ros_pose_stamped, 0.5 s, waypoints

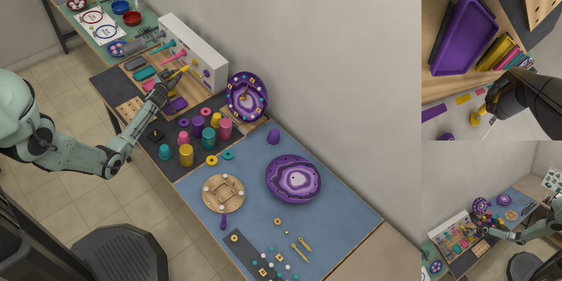R 736 357 103, 98 19 -5, -19 85 -50, 3, tips 18 46 148, 30 63 148, 7 73 151, -13 51 67. Base. Camera 132 -614 1210, 36 44 -82, 78 -63 1
pose: {position: {x: 0.7364, y: 0.3572, z: 0.1027}, orientation: {x: -0.253, y: 0.678, z: -0.114, w: 0.681}}
gripper: {position: 0.0025}
thumb: {thumb_x: 0.0175, thumb_y: 0.0462, thumb_z: 0.1477}
index: {index_x: 0.0296, index_y: 0.0626, index_z: 0.1481}
middle: {middle_x: 0.0074, middle_y: 0.0730, middle_z: 0.1514}
ring: {ring_x: -0.0134, ring_y: 0.0515, ring_z: 0.0671}
base: {forward: 0.0000, left: 0.0000, turn_left: 0.000}

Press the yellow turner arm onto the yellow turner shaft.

pose: {position: {x: 0.7386, y: 0.3559, z: 0.1089}, orientation: {x: -0.253, y: 0.702, z: -0.113, w: 0.656}}
gripper: {position: 0.0000}
thumb: {thumb_x: 0.0185, thumb_y: 0.0583, thumb_z: 0.1436}
index: {index_x: 0.0290, index_y: 0.0592, index_z: 0.1466}
middle: {middle_x: 0.0072, middle_y: 0.0612, middle_z: 0.1460}
ring: {ring_x: -0.0133, ring_y: 0.0506, ring_z: 0.0677}
base: {forward: -0.0001, left: 0.0000, turn_left: 0.000}
